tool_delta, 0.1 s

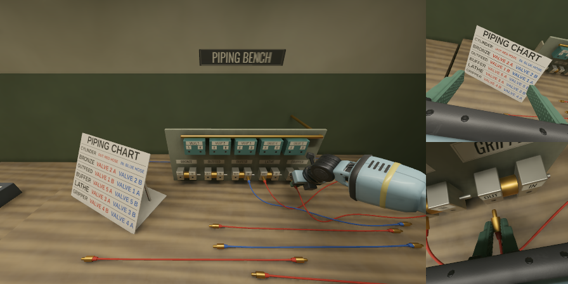R 377 490 470, -1 87 49, 100 1 -1, 15. L -516 152 190, 9 55 83, 99 0 -11, 110. Base. Camera 1404, 0 49 87, 100 0 0

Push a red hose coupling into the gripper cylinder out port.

R504501500500500500485
